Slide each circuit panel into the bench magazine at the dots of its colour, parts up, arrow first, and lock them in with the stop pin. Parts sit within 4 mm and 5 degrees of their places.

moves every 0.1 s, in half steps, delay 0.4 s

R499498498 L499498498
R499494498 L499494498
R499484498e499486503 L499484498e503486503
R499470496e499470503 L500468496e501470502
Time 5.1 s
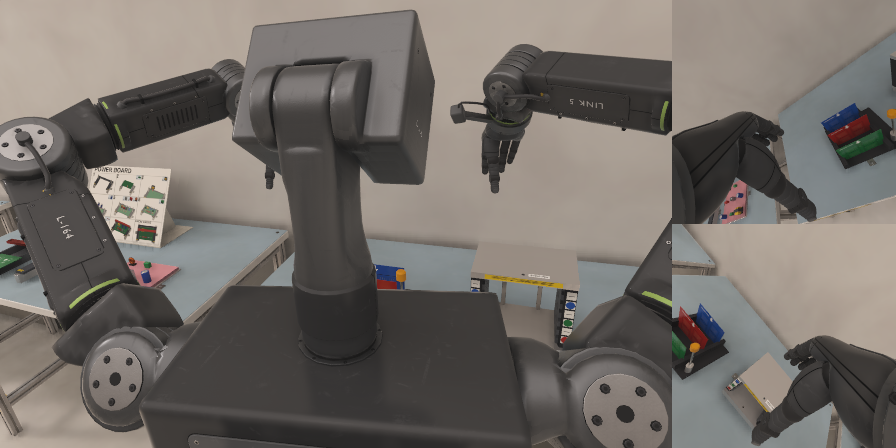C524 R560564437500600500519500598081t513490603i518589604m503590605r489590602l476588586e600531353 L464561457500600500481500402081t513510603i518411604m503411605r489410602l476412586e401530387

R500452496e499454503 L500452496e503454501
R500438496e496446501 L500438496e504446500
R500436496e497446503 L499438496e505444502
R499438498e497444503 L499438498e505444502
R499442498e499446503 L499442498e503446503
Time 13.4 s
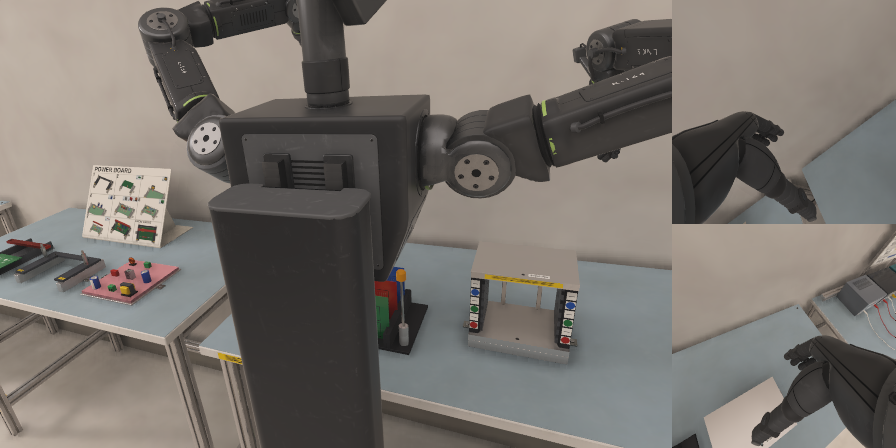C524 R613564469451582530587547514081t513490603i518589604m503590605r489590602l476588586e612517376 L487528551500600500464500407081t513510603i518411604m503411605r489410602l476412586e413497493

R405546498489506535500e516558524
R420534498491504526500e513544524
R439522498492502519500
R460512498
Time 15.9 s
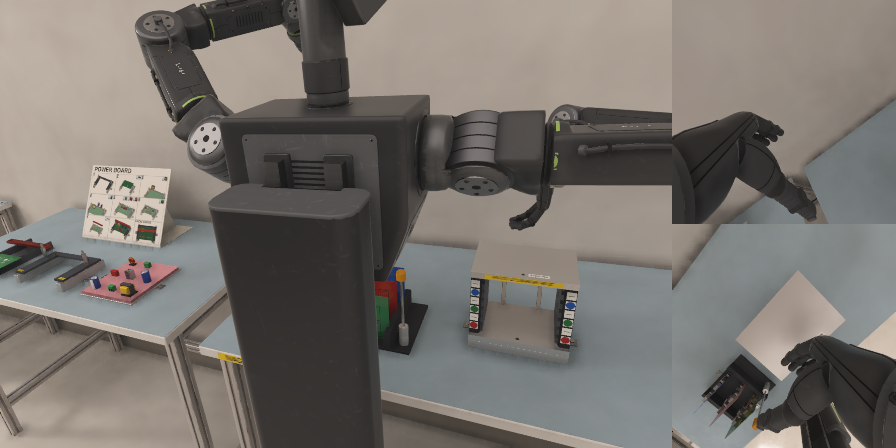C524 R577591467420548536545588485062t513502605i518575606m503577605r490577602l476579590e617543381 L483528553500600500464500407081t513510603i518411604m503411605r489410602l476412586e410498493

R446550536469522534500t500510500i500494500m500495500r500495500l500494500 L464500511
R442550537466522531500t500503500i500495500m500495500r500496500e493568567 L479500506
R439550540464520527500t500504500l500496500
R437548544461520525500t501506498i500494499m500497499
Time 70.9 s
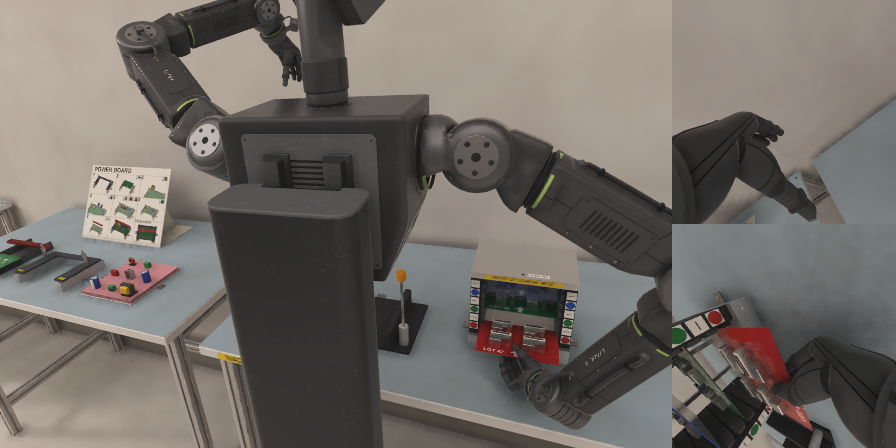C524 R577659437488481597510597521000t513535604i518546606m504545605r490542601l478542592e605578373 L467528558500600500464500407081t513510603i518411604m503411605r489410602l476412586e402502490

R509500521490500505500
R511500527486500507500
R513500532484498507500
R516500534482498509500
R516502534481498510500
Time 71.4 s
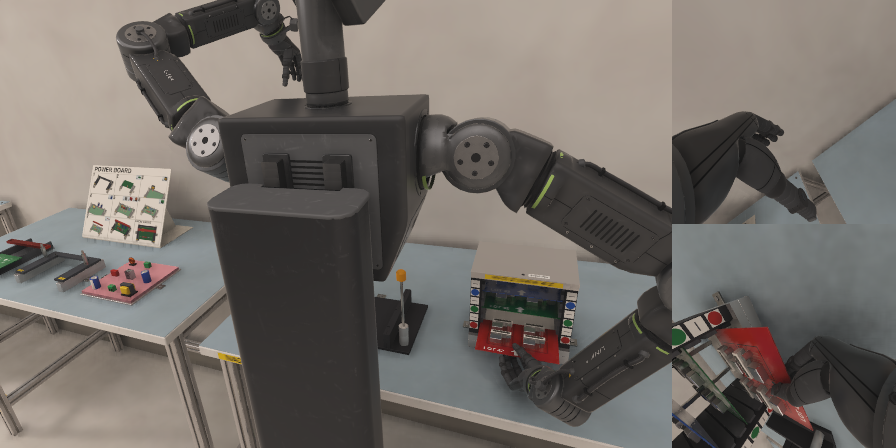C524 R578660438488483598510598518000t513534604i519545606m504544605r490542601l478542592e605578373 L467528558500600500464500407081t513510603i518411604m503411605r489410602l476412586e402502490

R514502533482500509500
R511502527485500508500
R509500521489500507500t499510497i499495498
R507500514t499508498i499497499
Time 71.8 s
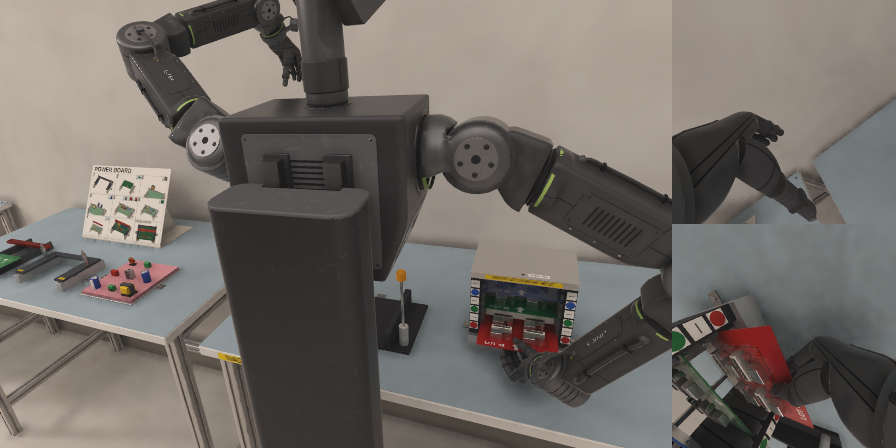C524 R580660443488491599505599509000t513534604i519545606m504544605r490543602l478542592e607576375 L467528558500600500464500407081t513510603i518411604m503411605r489410602l476412586e402502490

R504498508496500502500t500503499i500499500m500499500r500499500
Rt500500499i500501500m500501500r500501500l501500500
Rt501499499i500502500m500502500l500501500
Rt500499500i501505501m500503500r500502500l500502500
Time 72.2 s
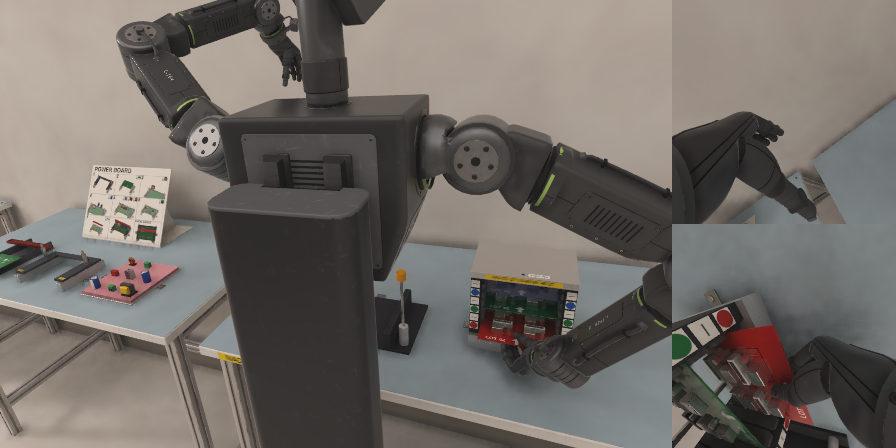C524 R582661448488499599501600501000t512533605i518543606m504544605r489543602l477543592e609574376 L467528558500600500464500407081t513510603i518411604m503411605r489410602l476412586e402502490

Rt500498500i501505501m500503500r500503500l500503500
Rt500495500i501509500m500506500r500507500l499507500
Rt500494500i500512498m500507500r500507500l500508500
Ri499509498r500507500
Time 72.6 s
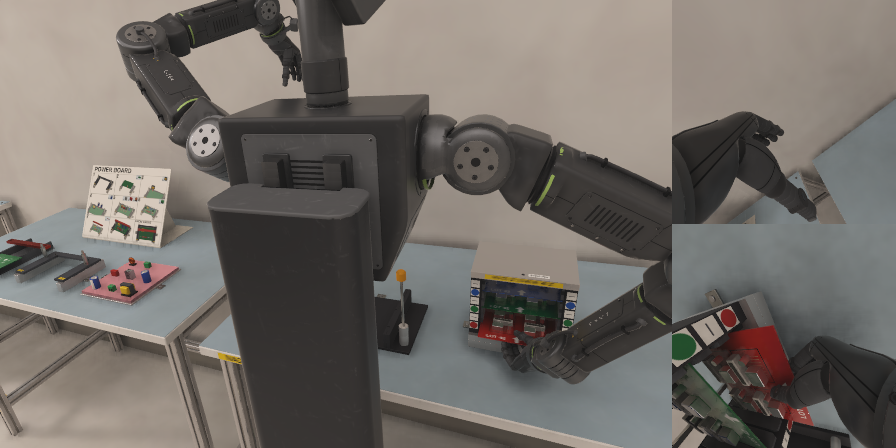C524 R583661449488500599500600500001t513531604i518544606m504546605r489544602l477543592e609573377 L467528558500600500464500407081t513510603i518411604m503411605r489410602l476412586e402502490

Ri499504499l500505499
Rl500504500
hold
Rl500502500
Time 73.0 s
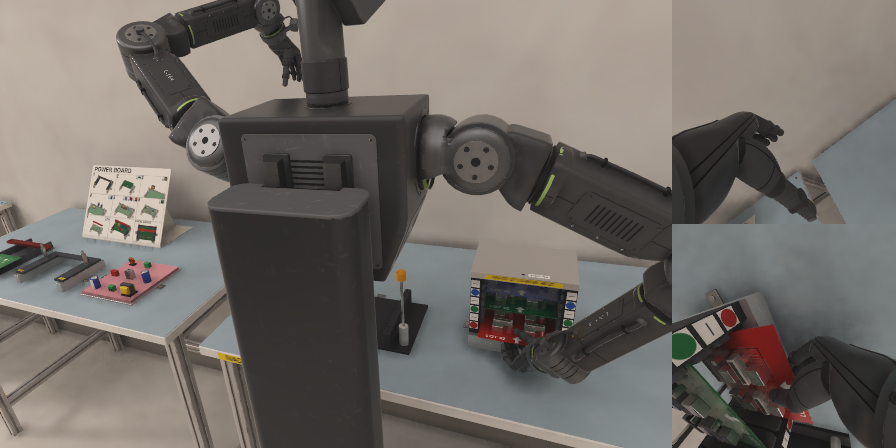C524 R583661449488500599500600500013t513527605i519552605m504552605r489551602l477551592e609573377 L467528558500600500464500407081t513510603i518411604m503411605r489410602l476412586e402502490

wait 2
R495500488
R491498477
R484498460499500502500
R479494451496500502500
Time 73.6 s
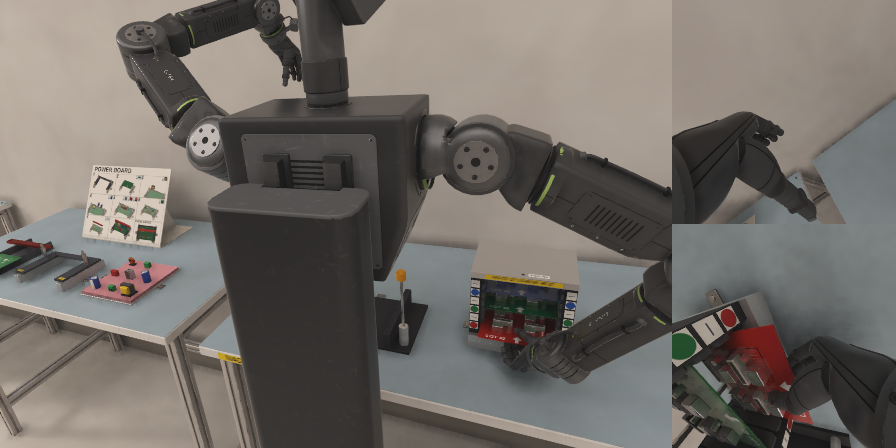C524 R583661449488500599500600500016t513525605i518554605m504554605r489554602l477556592e609573377 L467528558500600500464500407081t513510603i518411604m503411605r489410602l476412586e402502490

R481486458488498505500
R487476476481498507500
R494476500481498510500
R502482520485500508500
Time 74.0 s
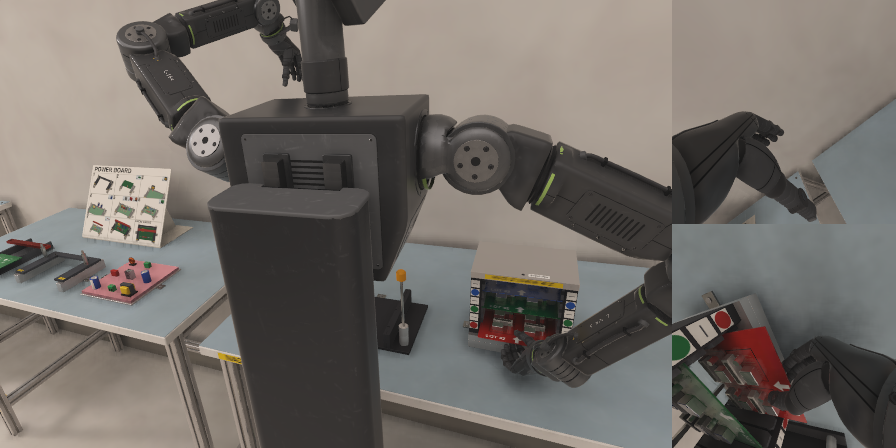C524 R582661446488500599500600500016t513525605i518554605m504554605r489554602l477556592e609573376 L467528558500600500464500407081t513510603i518411604m503411605r489410602l476412586e402502490

R510490535
R515494541i500499500
R518496541
R516498540
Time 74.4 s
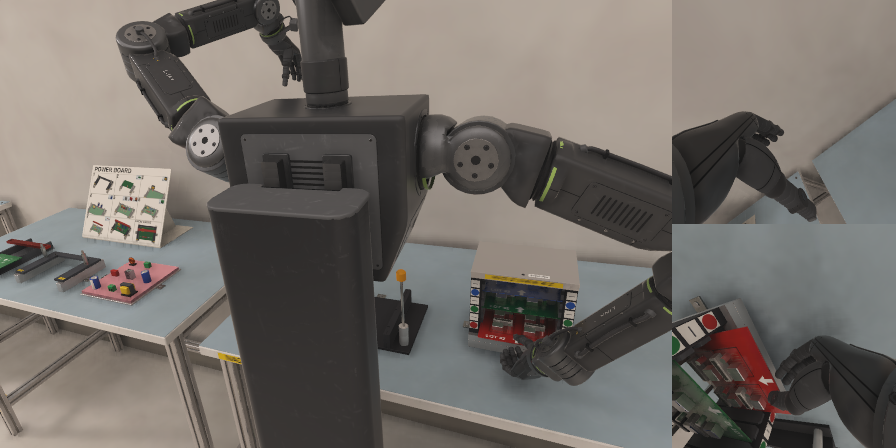C524 R579658441487509599497600491016t513525605i518554605m504554605r489554602l477556592e611567375 L467528558500600500464500407081t513510603i518411604m503411605r489410602l476412586e402502490

R516498534
R511498530
R509498521
R506498515
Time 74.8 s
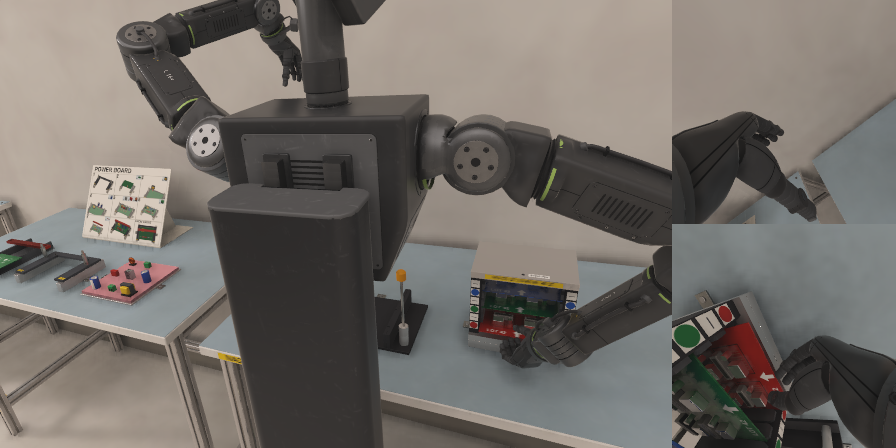C524 R581657447487512598494599487016t513525605i518554605m504554605r489554602l477556592e612567376 L467528558500600500464500407081t513510603i518411604m503411605r489410602l476412586e402502490

hold
hold
hold
hold
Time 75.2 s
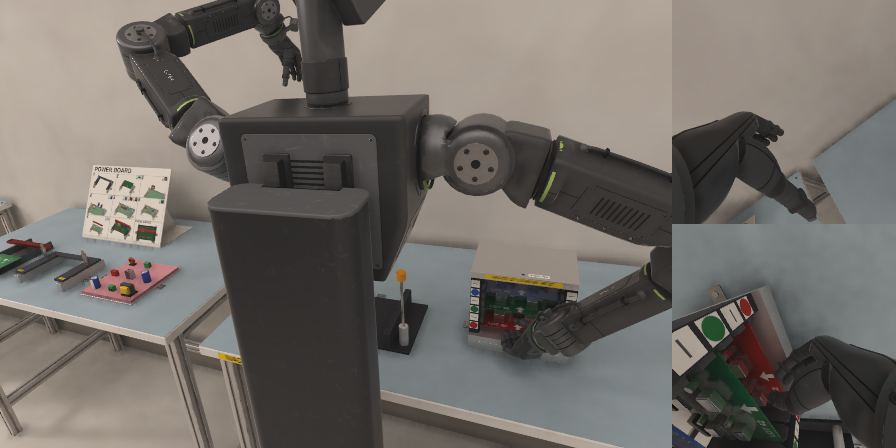C524 R584657453487512598494599487016t513525605i518553605m504554605r489554602l477556592e612568378 L467528558500600500464500407081t513510603i518411604m503411605r489410602l476412586e402502490

hold
R496500492
R493500484
R486500470499498502500
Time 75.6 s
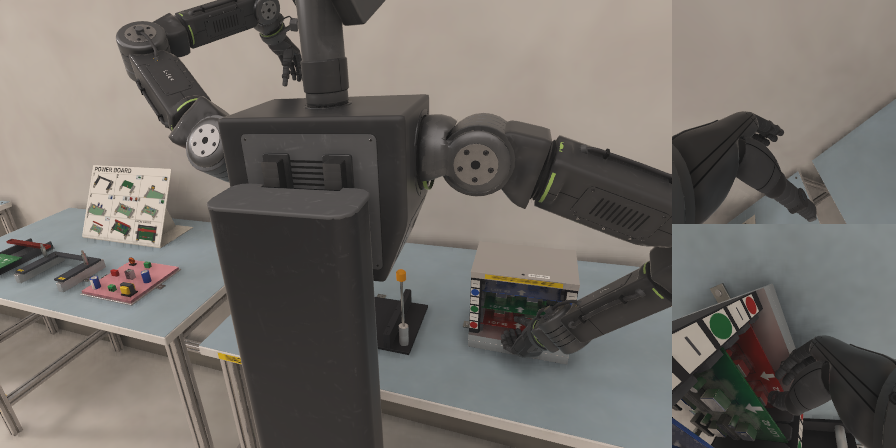C524 R584657454487512598494599487016t513525605i518554605m504554605r489554602l477556592e612568378 L467528558500600500464500407081t513510603i518411604m503411605r489410602l476412586e402502489

R478502461500498506500
R471504454498498514500
R465506455496498523500t500497500i500503500m500502500r500502500l500503500
R463508466496496533500t500492500i500508500m500507500r500507500l500508500
R460512479493494542500t500493500r500507500
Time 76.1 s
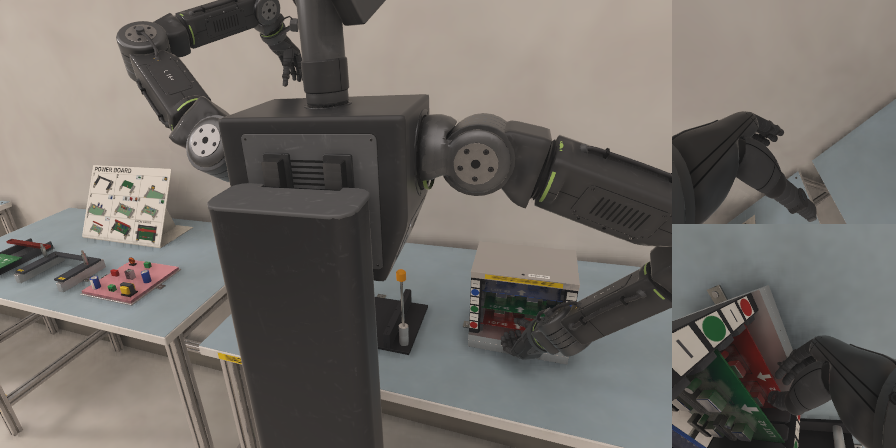C524 R583657452487512598494599487016t513525605i518553605m504554605r489554602l477556592e612567377 L467528558500600500464500407081t513510603i518411604m503411605r489410602l476412586e402502490

R458514491488494545500
R456514497482494545500l500501500
R452512504478494544500
R447512510474494543500
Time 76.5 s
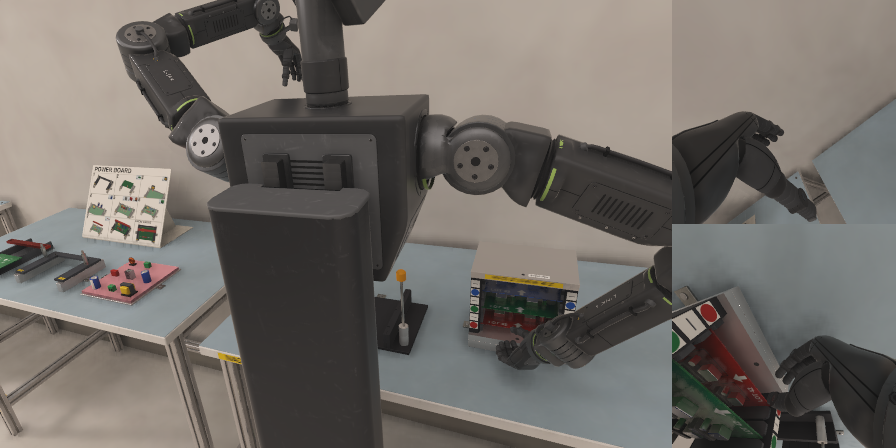C524 R578658445484512598483598486021t513523605i518556605m504556605r489556602l477559592e612566376 L467528558500600500464500407081t513510603i518411604m503411605r489410602l476412586e402502489

R443510517469494539500
R439506522465496536500
R435502527460500529500
R433496530457502523500
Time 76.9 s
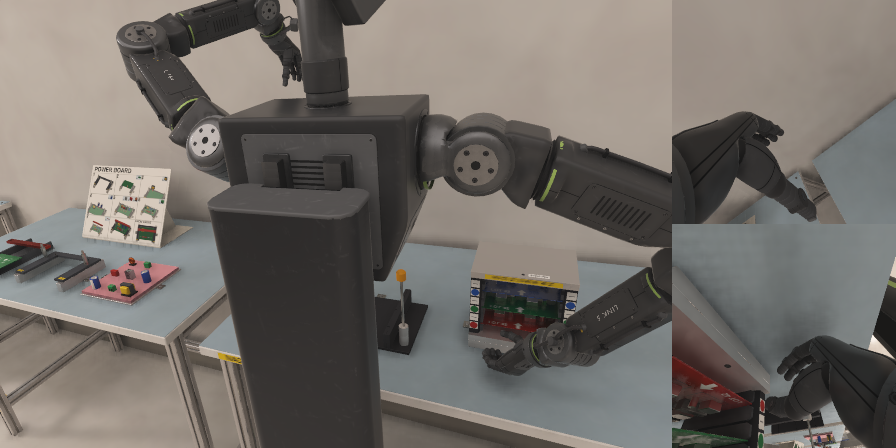C524 R571660444478514597460589478031t513518605i518561605m504561606r489561602l477563592e612568378 L467528558500600500464500407081t513510603i518411604m503411605r489410602l476412586e402502490

R432486531453506515500
R433476530453508510500
R437464525452512504500
R442452522450514500500e505494544
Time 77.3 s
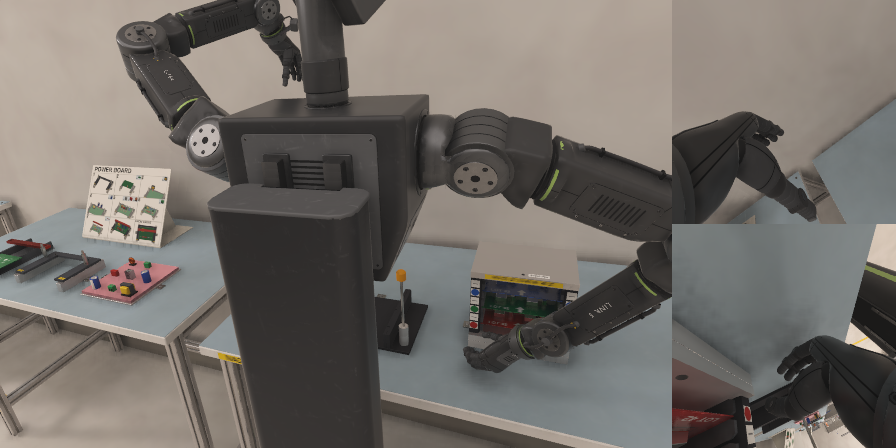C524 R561662448472526592443573462031t513518605i518561605m504561606r489561602l477563592e614570388 L467528558500600500464500407081t513510603i518411604m503411605r489410602l476412586e402502490

R452438517450516497500e504490532
R457424513452518498500e504486532
R466414513453518497500
R471406512453518497500
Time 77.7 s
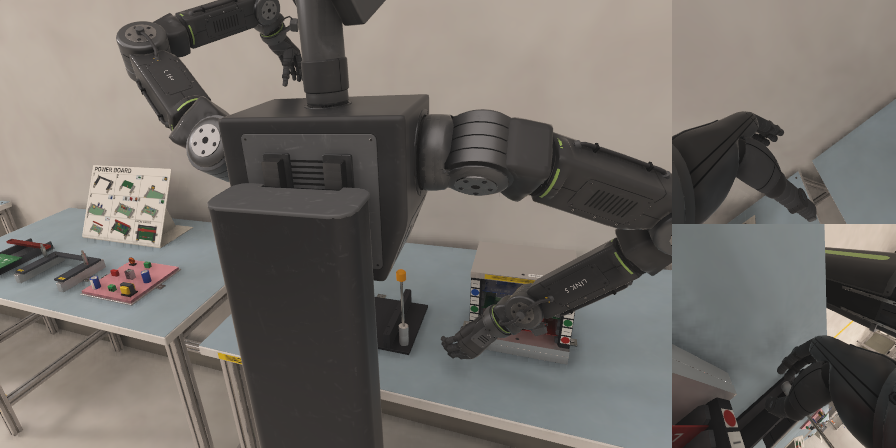C524 R551660453474548584436557448031t513518605i518561605m504561606r489561602l477563592e615569399 L467528558500600500464500407081t513510603i518411604m503411605r489410602l476412586e402502489

R476400513453518497500
R477398515452518498500
R477396517452518498500
R474398518452520498500e496468573
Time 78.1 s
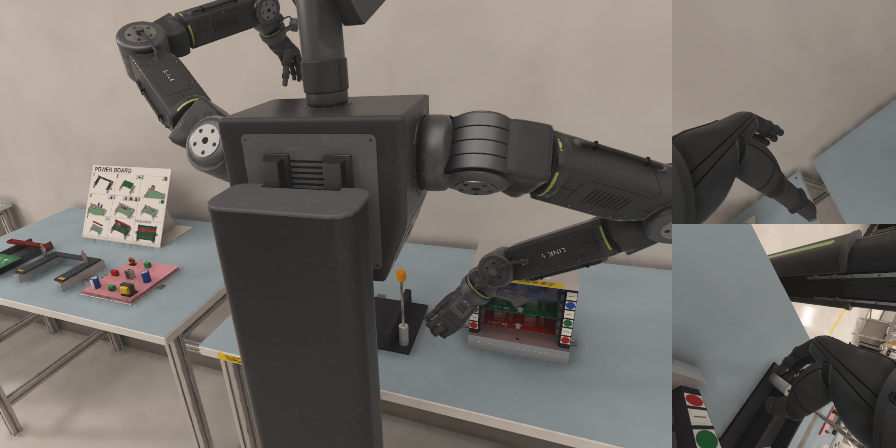C524 R544650455482569570431542441031t513518605i518561605m504561606r489561602l477563592e616567404 L467528558500600500464500407081t513510603i518411604m503411605r489410602l476412586e402502489

R466404521453520497500
R459414523453520497500
R447430528453520497500
R439448532453520497500
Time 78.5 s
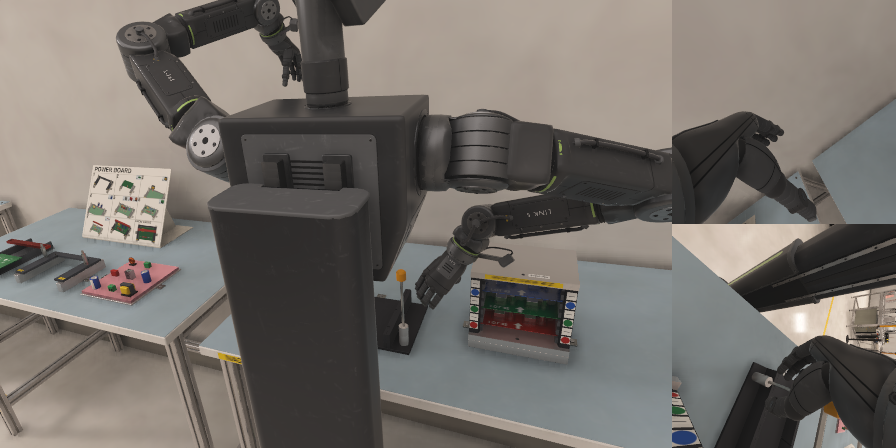C524 R541634457490586550426527439031t513518605i518561605m504561606r489561602l477563592e617563412 L467528558500600500464500407081t513510603i518411604m503411605r489410602l476412586e402502489

R434468531457520498500
R437484528463518497500
R449494520473514498500
R464498511483510499500
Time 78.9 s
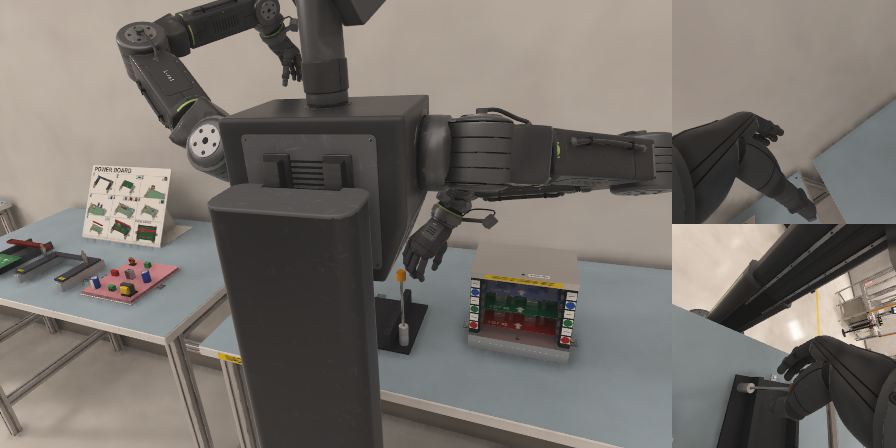C524 R535620460496597526419512442031t513518605i518561605m504561606r489561602l477563592e615559426 L467528558500600500464500407081t513510603i518411604m503411605r489410602l476412586e402502489

R480500504
hold
hold
R500500497500500500500
